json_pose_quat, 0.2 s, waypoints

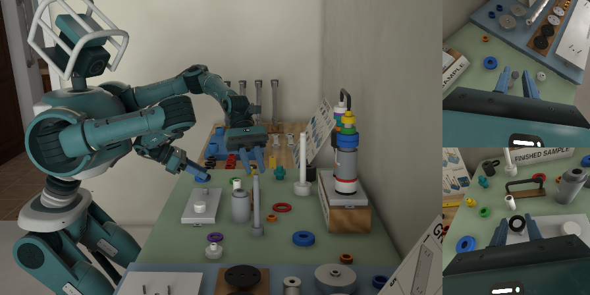R 371 59 92, 83 13 -54, 16 -99 1, 36. L 545 -170 187, 26 -70 -67, -94 -35 0, 26. Base. Camera 577 -1297 596, -10 95 -29, 99 9 -5
{"right": {"position": [0.371, 0.059, 0.092], "rotation": [0.035, -0.875, -0.070, -0.478], "gripper": 0.036}, "left": {"position": [0.545, -0.170, 0.187], "rotation": [0.234, 0.750, -0.522, 0.333], "gripper": 0.026}, "base": [0.000, 0.000, 0.000]}

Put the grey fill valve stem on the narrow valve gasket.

{"right": {"position": [0.369, 0.059, 0.067], "rotation": [0.033, -0.876, -0.072, -0.476], "gripper": 0.035}, "left": {"position": [0.546, -0.173, 0.151], "rotation": [0.232, 0.753, -0.520, 0.330]}, "base": [0.000, -0.001, 0.000]}
